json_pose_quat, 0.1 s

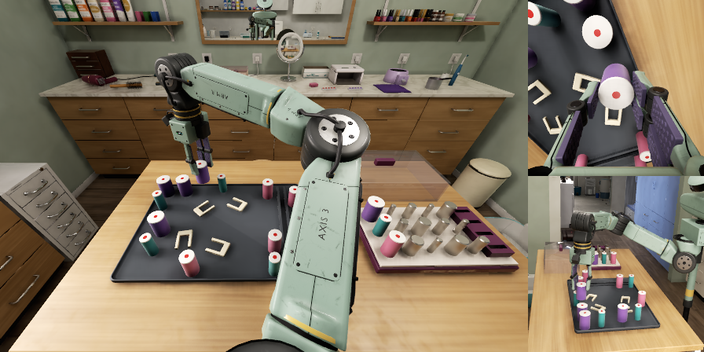R 730 193 121, 0 0 -100, 92 -40 0, 38. Base. Camera 242 1 473, 78 1 -63, 1 -100 0
{"arm": {"position": [0.730, 0.193, 0.121], "rotation": [0.000, -0.836, -0.548, -0.001], "gripper": 0.038}, "base": [0.000, 0.000, 0.000]}

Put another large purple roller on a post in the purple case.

{"arm": {"position": [0.716, 0.158, 0.158], "rotation": [-0.001, -0.840, -0.543, -0.001], "gripper": 0.029}}
